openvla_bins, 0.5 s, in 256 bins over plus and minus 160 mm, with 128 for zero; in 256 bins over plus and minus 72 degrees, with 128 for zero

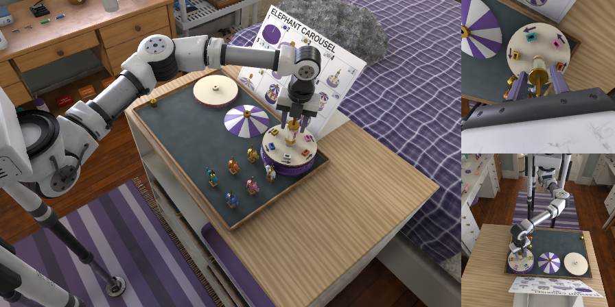R 185 -81 975, 0 62 79, 96 22 -18, 46. Base. Camera 858, 0 -62 -79

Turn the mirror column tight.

128 128 128 128 62 45 106 128 128 128
